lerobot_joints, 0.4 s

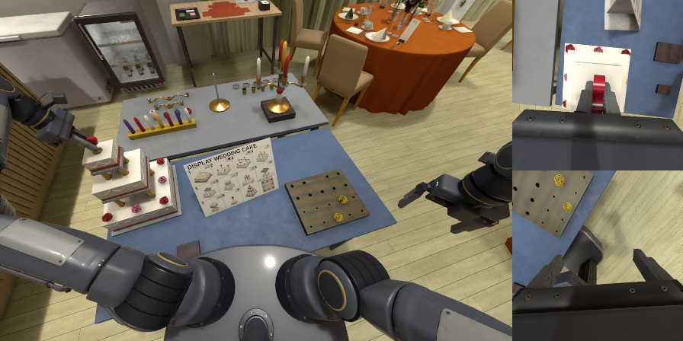R joints -12 -27 -37 114 -35 81 15, 199 -439 379, 0 0 -100, -57 -82 0, 110. L joints 64 45 66 47 -41 99 -92, 475 534 362, 11 -33 -94, -95 -31 0, 13. Torso joints 579. Base. Head -1 56. Camera 42 -1 828, 56 -2 -83, -3 -100 0
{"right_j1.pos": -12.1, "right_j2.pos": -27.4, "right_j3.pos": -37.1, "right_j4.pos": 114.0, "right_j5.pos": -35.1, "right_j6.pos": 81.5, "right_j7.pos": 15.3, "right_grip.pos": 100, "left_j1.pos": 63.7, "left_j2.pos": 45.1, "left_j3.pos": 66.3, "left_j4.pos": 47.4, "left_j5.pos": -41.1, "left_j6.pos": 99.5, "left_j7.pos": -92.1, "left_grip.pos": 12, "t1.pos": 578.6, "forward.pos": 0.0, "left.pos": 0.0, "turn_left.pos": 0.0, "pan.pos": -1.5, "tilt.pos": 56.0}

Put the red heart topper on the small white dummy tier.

{"right_j1.pos": -12.1, "right_j2.pos": -27.4, "right_j3.pos": -37.1, "right_j4.pos": 114.0, "right_j5.pos": -35.2, "right_j6.pos": 81.5, "right_j7.pos": 15.3, "right_grip.pos": 100, "left_j1.pos": 63.6, "left_j2.pos": 45.1, "left_j3.pos": 66.3, "left_j4.pos": 47.4, "left_j5.pos": -41.1, "left_j6.pos": 99.5, "left_j7.pos": -92.0, "left_grip.pos": 31, "t1.pos": 578.6, "forward.pos": 0.0, "left.pos": 0.0, "turn_left.pos": 0.0, "pan.pos": -1.5, "tilt.pos": 56.0}
